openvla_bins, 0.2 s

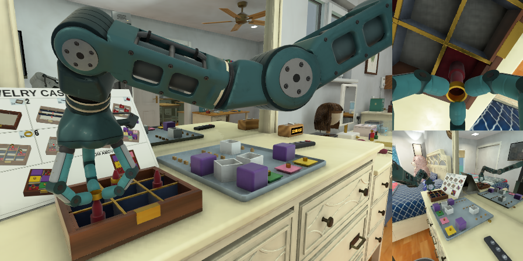R -164 113 362, 1 99 15, 54 12 -83, 20, tips 0 -19 135, 15 9 136, -15 9 136. Base. Camera 238, -2 -99 -15

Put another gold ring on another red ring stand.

128 134 129 128 128 128 8 128 128 128 128 128 128 128 128 128 128 128 128
